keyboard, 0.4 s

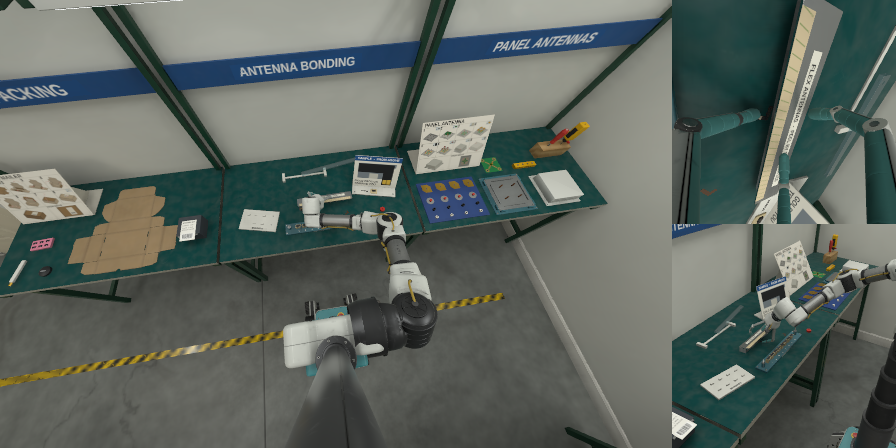R -86 1124 663, 10 82 57, 14 -58 81, 73, tips 0 -43 200, 38 22 199, -37 22 199. Base. Camera 1160, 0 91 41, 100 0 0

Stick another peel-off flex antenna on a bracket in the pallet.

> a1 r6 s1 k2 q7 z3 thumb 0 -2 1
